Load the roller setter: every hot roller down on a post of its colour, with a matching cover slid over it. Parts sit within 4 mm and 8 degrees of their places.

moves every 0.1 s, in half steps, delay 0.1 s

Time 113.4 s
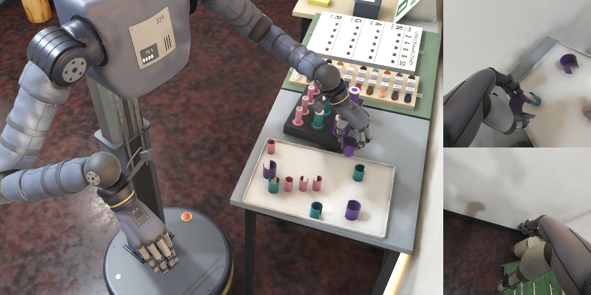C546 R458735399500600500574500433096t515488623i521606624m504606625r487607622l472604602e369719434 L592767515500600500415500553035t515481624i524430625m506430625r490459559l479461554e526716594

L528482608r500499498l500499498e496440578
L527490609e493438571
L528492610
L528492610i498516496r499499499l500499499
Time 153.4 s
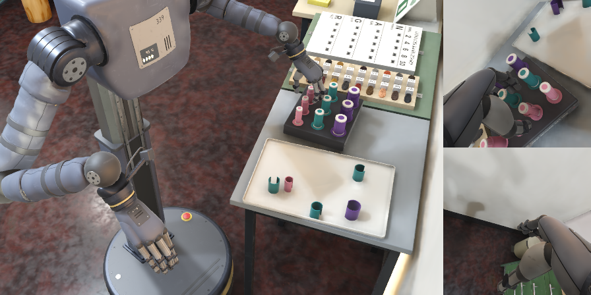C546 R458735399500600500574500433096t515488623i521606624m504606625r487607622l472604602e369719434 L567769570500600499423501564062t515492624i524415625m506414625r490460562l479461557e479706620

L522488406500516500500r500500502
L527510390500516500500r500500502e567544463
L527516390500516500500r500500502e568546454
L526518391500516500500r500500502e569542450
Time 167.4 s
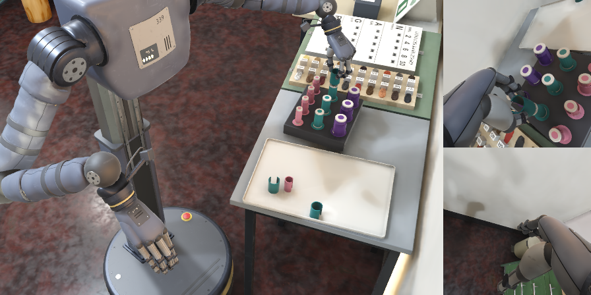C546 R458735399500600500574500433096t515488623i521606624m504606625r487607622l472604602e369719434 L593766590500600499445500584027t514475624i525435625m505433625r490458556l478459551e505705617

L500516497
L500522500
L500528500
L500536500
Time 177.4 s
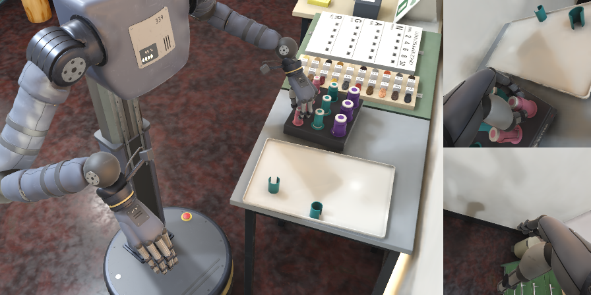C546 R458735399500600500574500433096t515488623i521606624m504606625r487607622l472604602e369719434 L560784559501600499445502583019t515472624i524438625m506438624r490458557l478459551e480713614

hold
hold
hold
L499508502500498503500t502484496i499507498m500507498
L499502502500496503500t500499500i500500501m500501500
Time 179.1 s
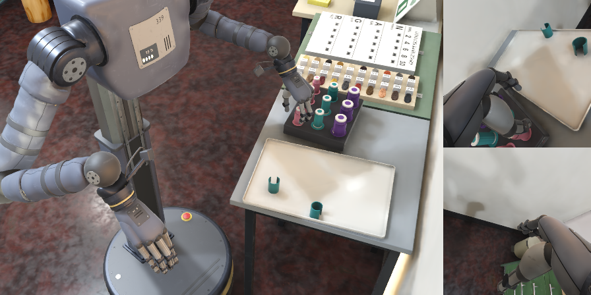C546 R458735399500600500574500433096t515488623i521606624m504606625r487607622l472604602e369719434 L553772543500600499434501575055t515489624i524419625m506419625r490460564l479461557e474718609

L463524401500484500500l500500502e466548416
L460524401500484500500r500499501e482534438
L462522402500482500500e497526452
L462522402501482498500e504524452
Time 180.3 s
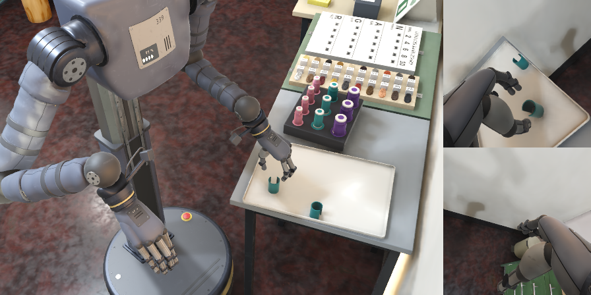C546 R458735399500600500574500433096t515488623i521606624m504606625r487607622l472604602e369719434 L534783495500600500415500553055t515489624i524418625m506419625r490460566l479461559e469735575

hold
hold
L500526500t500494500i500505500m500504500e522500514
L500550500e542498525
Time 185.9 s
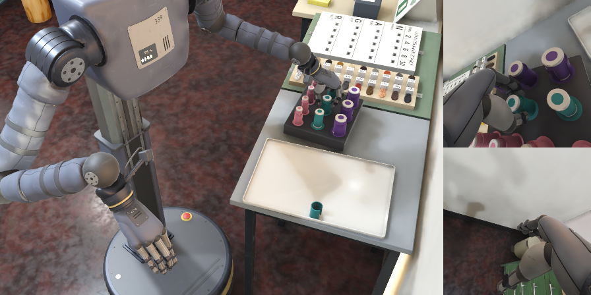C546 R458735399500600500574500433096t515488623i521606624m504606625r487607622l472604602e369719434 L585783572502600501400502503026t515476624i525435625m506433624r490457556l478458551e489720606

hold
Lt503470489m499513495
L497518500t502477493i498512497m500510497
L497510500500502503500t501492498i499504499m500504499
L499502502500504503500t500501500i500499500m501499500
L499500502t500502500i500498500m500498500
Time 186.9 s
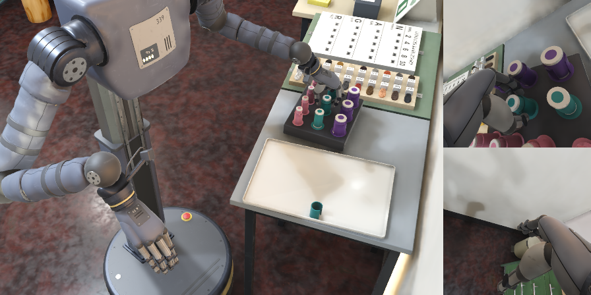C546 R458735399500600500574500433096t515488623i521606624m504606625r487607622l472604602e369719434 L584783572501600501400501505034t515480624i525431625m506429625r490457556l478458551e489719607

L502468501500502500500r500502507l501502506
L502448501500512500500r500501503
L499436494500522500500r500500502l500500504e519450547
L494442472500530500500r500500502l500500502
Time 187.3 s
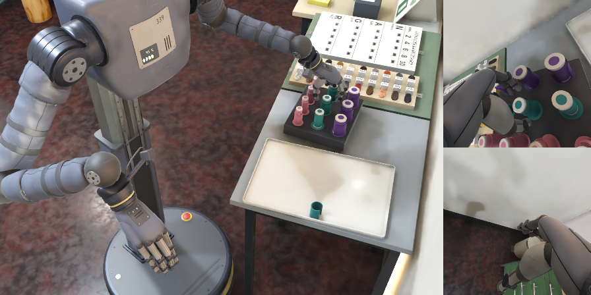C546 R458735399500600500574500433096t515488623i521606624m504606625r487607622l472604602e369719434 L585774572501600501401501511054t515488624i524419625m506419625r490460562l478461557e491713614

L489462446500536500500r500501503
L485484431499538502500r500500502l501500501
L485502425499538502500r500500502
L486512423500538500500
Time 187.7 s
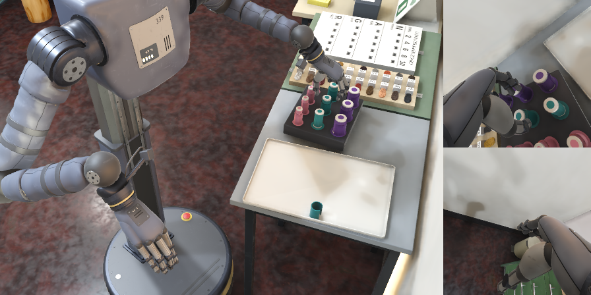C546 R458735399500600500574500433096t515488623i521606624m504606625r487607622l472604602e369719434 L582767560501600501407501536055t515489624i524419625m506419625r490460565l479461559e497707618

L484514422500538500500
L484514422500536500500
L486514423499536502500
L486514423499538502500
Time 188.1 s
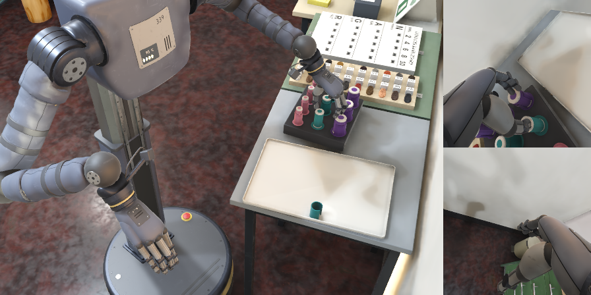C546 R458735399500600500574500433096t515488623i521606624m504606625r487607622l472604602e369719434 L579769545501600501418500558055t515489624i524419625m506419625r490460566l479461560e505707616

L486512423500538500500
L485512425500538500500
L485512425497538500500
L484512422497538500500
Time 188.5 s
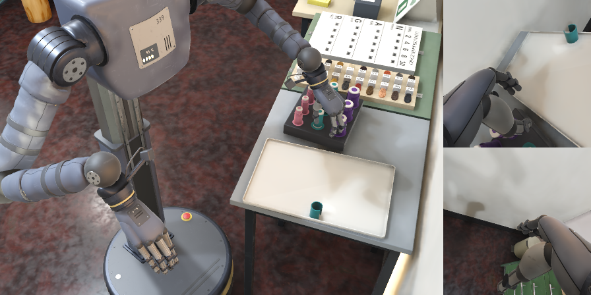C546 R458735399500600500574500433096t515488623i521606624m504606625r487607622l472604602e369719434 L575773527501600501441500581055t515489624i524419625m506419625r490460566l479461560e519706610

L484514422500538500500
L484514422500536500500
L483512424499536502500
L483512424499538502500
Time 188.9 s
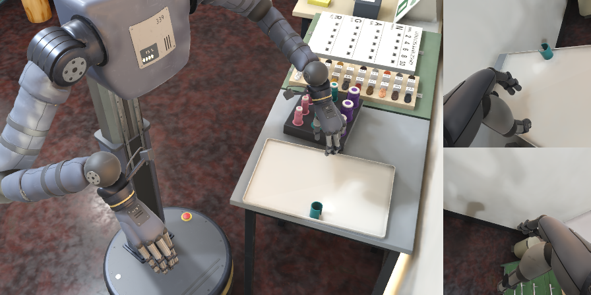C546 R458735399500600500574500433096t515488623i521606624m504606625r487607622l472604602e369719434 L572776510501600501465500594055t515489624i524419625m506419625r490460566l479461560e528710599

L486512423499538502500
L484514422500538500500
L484512422500538500500
L486512423500538500500
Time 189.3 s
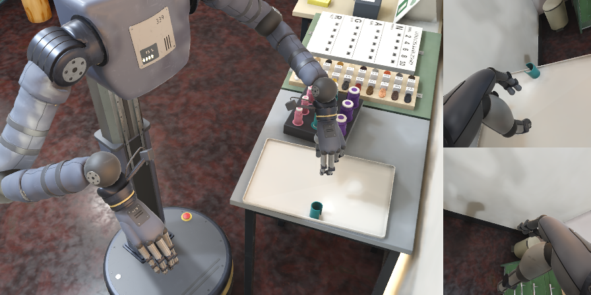C546 R458735399500600500574500433096t515488623i521606624m504606625r487607622l472604602e369719434 L569778496501600501490500599055t515489624i524419625m506419625r490460566l479461560e533714588

L486512423499536502500
L483514424499536502500
L483512427498536499500
L486510439498534499500
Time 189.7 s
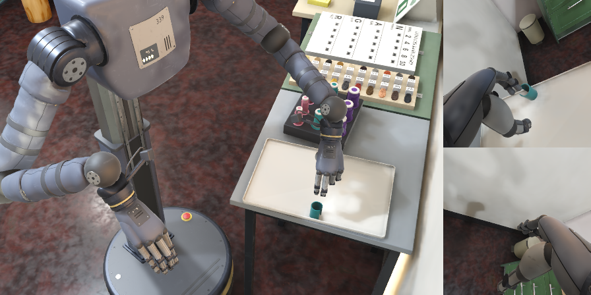C546 R458735399500600500574500433096t515488623i521606624m504606625r487607622l472604602e369719434 L566781479500600500518500598055t515489624i524419625m506419625r490460566l479461560e538718571

L491508455500528500500
L496504476500516500500
hold
hold
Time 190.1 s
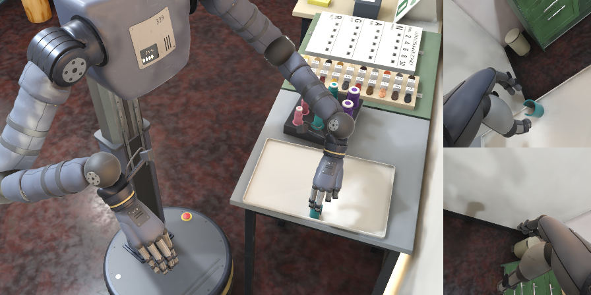C546 R458735399500600500574500433096t515488623i521606624m504606625r487607622l472604602e369719434 L563783468500600500537500593055t515489624i524419625m506418625r490460566l479461560e539719558

hold
hold
hold
L500526500t500494500i500505500m500504500
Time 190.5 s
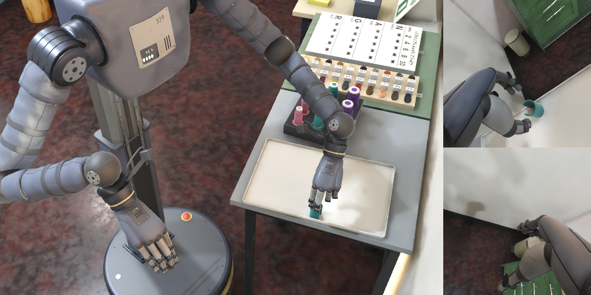C546 R458735399500600500574500433096t515488623i521606624m504606625r487607622l472604602e369719434 L563783469500600500537500593055t515489624i524419625m506418625r490460566l479461560e539719558

L500550500
L500554500i500505500m500504500
L500542500t500496500i500505500m500504500
L498524499t500496500i500505500m500504500
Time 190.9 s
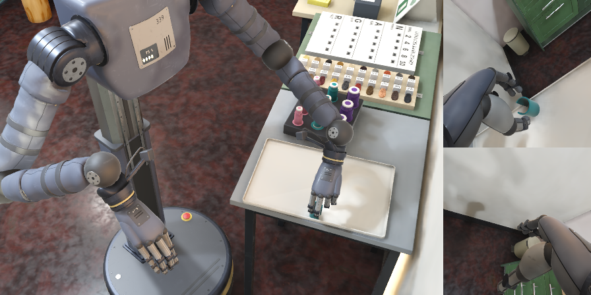C546 R458735399500600500574500433096t515488623i521606624m504606625r487607622l472604602e369719434 L564791469500600500537500593045t515483624i524424625m506422625r490460566l479461560e538721555

L500508500i500505500m500504500
Lt500497500i500505500m500504500
Lt500497500i500505500m500504500
Lt500496500i500505500m500504500
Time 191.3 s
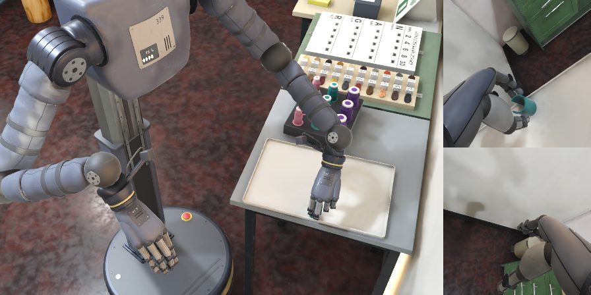C546 R458735399500600500574500433096t515488623i521606624m504606625r487607622l472604602e369719434 L564794469500600500537500593035t515479624i524431625m506428625r490460566l479461560e537721554

Lt500500501i500502500m500504500
Lt500501500i499500500m500504501
L500498500m500504501
L500482500m500502500
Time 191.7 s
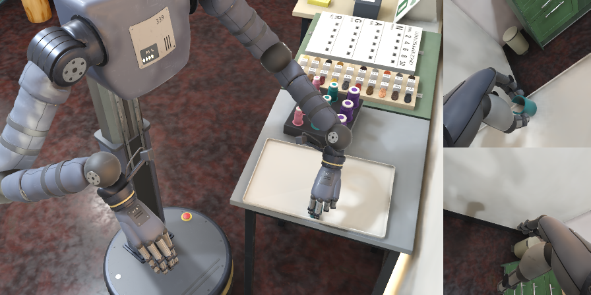C546 R458735399500600500574500433096t515488623i521606624m504606625r487607622l472604602e369719434 L564794469500600500537500593032t515480625i523432626m506433626r490460566l479461560e537721554

L500464503500498500500t501486498i500507499m500504498r500500499l500500499
L504444521500490500500t502476494i499511497m500508496r500500497l500500497
L505434542500482500500t501480496i499509498m500507497
L509444570500476500500t501479495i499511497m500509497r500500497l501500497
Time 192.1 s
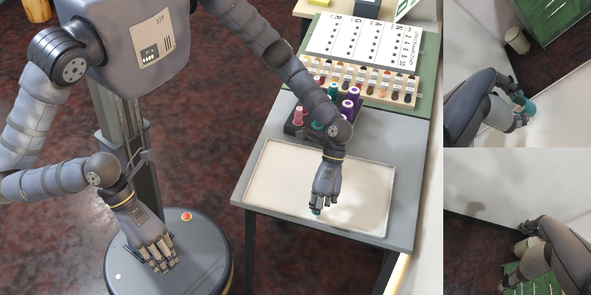C546 R458735399500600500574500433096t515488623i521606624m504606625r487607622l472604602e369719434 L564787470500600500534500594029t515477624i524433626m506434625r490460565l479461558e538720559

L510460591502472501500t501477493i499512496m500510496r500500497
L513470601499470502500t502474492i498514495m500512495l501499498
L515474602499470502500t503471490i497515495m500513494r500500497l500499498
L515476602500470500500t503470490i497516495m500514494l500500498
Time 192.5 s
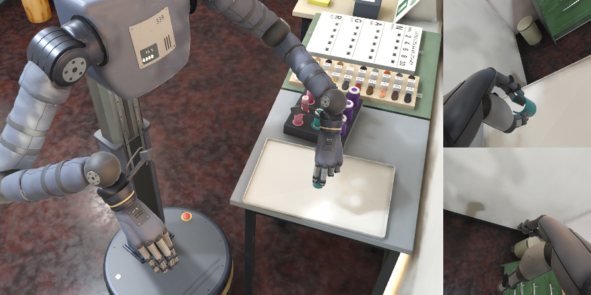C546 R458735399500600500574500433096t515488623i521606624m504606625r487607622l472604602e369719434 L567776491500600499512500599027t515476624i524434625m506434625r490460561l479460555e536713586

L514476599502470501500r500499497l500500498
L513476601502470501500l500499498
L515476602500468500500
L515476602500468500500
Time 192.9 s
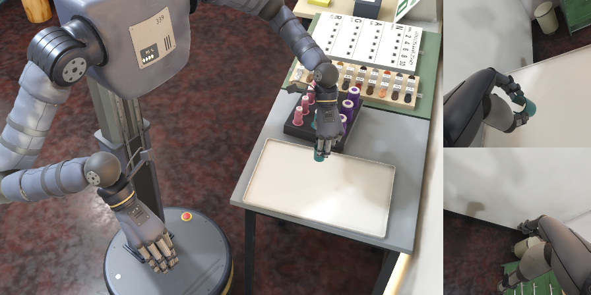C546 R458735399500600500574500433096t515488623i521606624m504606625r487607622l472604602e369719434 L569771510500600500492500600027t515476624i523434625m507434625r490459558l478460553e534703601

L514476599500470500500r500499499l500499499
L511480587502476501500
L508484572502480501500
L508486565500480500500r499499499e478454531
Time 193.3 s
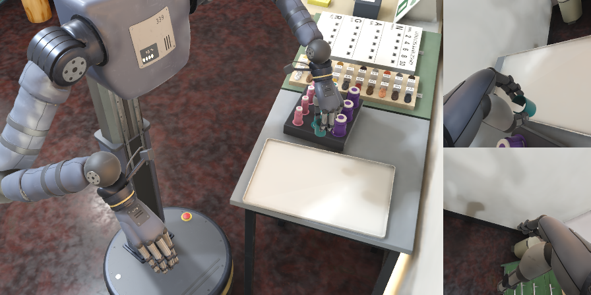C546 R458735399500600500574500433096t515488623i521606624m504606625r487607622l472604602e369719434 L573766533500600500469500595027t515476624i523434625m507434625r490458557l478458551e533678617

L509484573500478500500t502473491i498514495m499512495e434502543
L510482591502474501500t503470490i498516495m499513495r500499499e399538546
L511492584503474500500e406548531
L508510562503476500500e426548514
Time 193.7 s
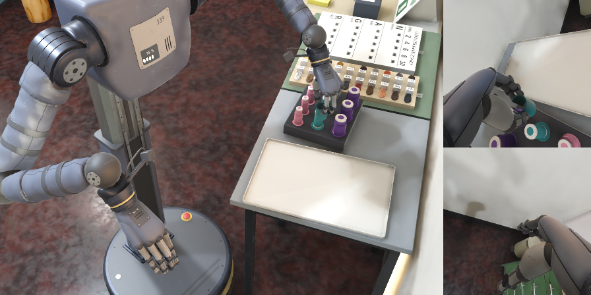C546 R458735399500600500574500433096t515488623i521606624m504606625r487607622l472604602e369719434 L575762546500600499455501589027t515476624i524434625m506434625r490458556l478458551e520680624

L507514530500486500500t502471490i498515495e459534504
L504508508500494500500t502474492i498514496m500511496
hold
hold
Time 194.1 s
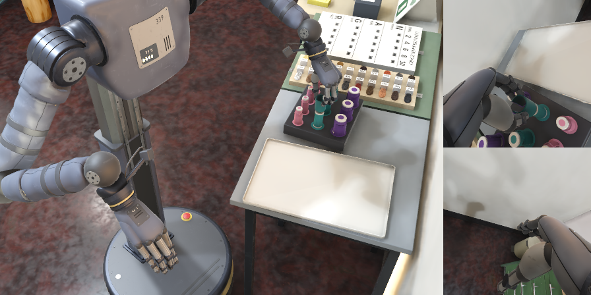C546 R458735399500600500574500433096t515488623i521606624m504606625r487607622l472604602e369720434 L576764555500600500445500583027t515476624i524434625m506434625r490457556l478458551e510687626

L500506500496500505500
L502512501494500508500
L504516501
L503518500
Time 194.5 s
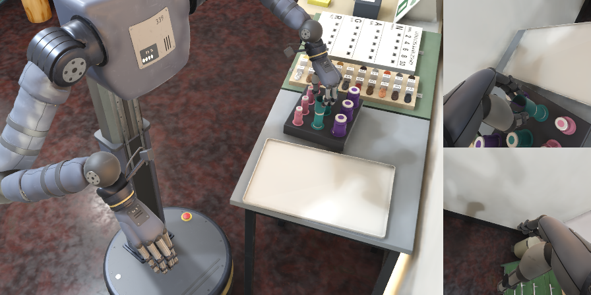C546 R458735399500600500574500433096t515488623i521606624m504606625r487607622l472604602e369720434 L576765555497600498445500583027t515476624i524434625m506434625r490457556l478458551e511687626

L501522498499500502500
L498528499
L499536502t502472491i497516495m500513495
L499542502t502470490m500514494
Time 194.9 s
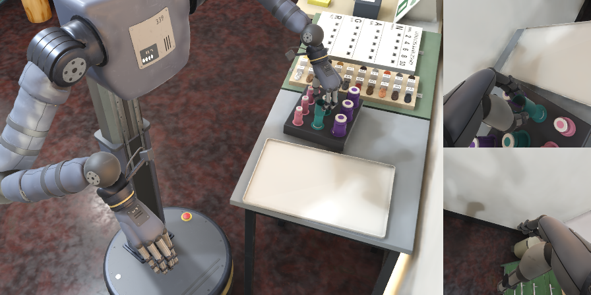C546 R458735399500600500574500433096t515488623i521606624m504606625r487607622l472604602e369719434 L576769554496600497445501583027t516476624i524434625m506434625r490457556l478458551e512689624

L502546501500500500500
L500548500
L499546502
L499544502
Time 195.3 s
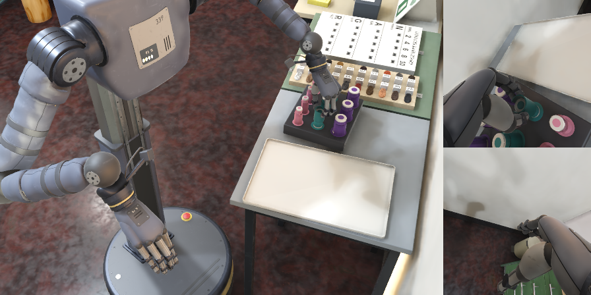C546 R458735399500600500574500433096t515488623i521606624m504606625r487607622l472604602e369720434 L576778554496600496445501583027t516476624i523434625m507434625r490457556l478458551e513694622

L499540502
L499534502
L500524500
hold
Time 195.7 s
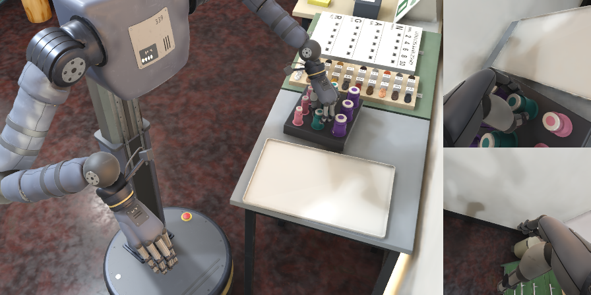C546 R458735399500600500574500433096t515488623i521606624m504606625r487607622l472604602e369720434 L576783554497600496445501583027t516477624i523434625m507435624r490457556l478458551e513697620

hold
hold
L500510503t501483496i499507498m499506498
L500502503500496500500t500499500i500500501m500500501
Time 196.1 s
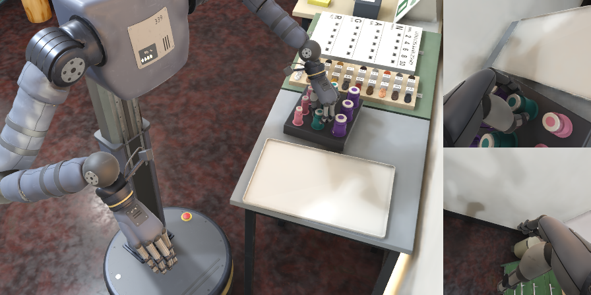C546 R458735399500600500574500433096t515488623i521606624m504606625r487607622l472604602e369720434 L576783554497600496445501583027t516477624i523435625m507435624r490457556l478458551e513697620

L500500503t500502500i500499500m500499500
L500500503t500503500i500498500m501498500
L499496502t500503499i500497499m500497499
L499490502t500506500i500491500m500492500r500501502l500501501
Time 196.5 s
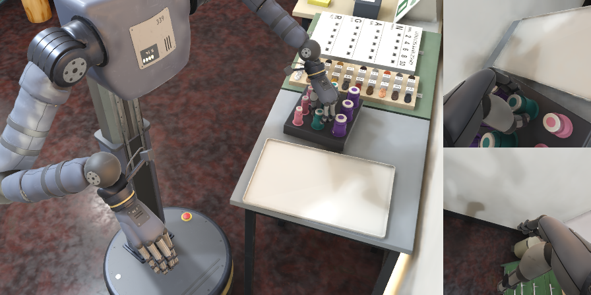C546 R458735399500600500574500433096t515488623i521606624m504606625r487607622l472604602e369720434 L576783554497600496443501582032t516480624i524432625m507433625r490457556l478458551e512697621

L500472500t500510500i500485500m500486501r500502506l501502505
L498454499t500507500i500488500m500488501r500501504l500501503e506464515
L488432496i500494500l501502503e497452523
L471416492500502500500r500501505l501502503e469466527
